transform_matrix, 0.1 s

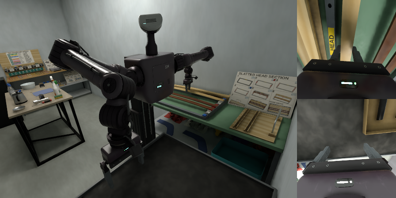R 387 -475 1042, 0 0 -100, 0 -100 0, 110. L -100 635 867, 0 0 -100, 0 -100 0, 38. Base. Camera 708 -633 1441, -69 60 -40, 68 72 -9
right matrix: 1.000 0.000 -0.002 0.387 0.000 -1.000 0.001 -0.475 -0.002 -0.001 -1.000 1.042; gripper: 0.110
left matrix: 1.000 0.003 -0.004 -0.100 0.003 -1.000 -0.001 0.635 -0.004 0.001 -1.000 0.867; gripper: 0.038
base: 0.000 0.000 0.000

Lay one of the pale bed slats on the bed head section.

right matrix: 1.000 0.000 -0.003 0.387 0.000 -1.000 0.000 -0.475 -0.003 0.000 -1.000 1.042
left matrix: 1.000 0.003 -0.001 -0.100 0.003 -1.000 0.000 0.635 -0.001 0.000 -1.000 0.862; gripper: 0.000
